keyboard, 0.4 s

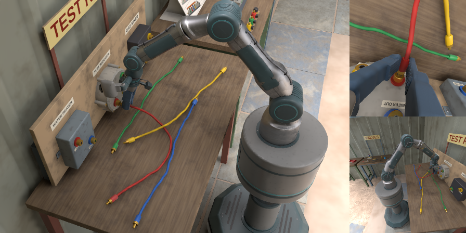R -208 1170 1163, -23 97 -4, -30 -11 -95, 16. Base. Camera 1259, 0 73 69, 100 0 0

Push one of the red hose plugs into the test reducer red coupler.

> a14 w6 x16
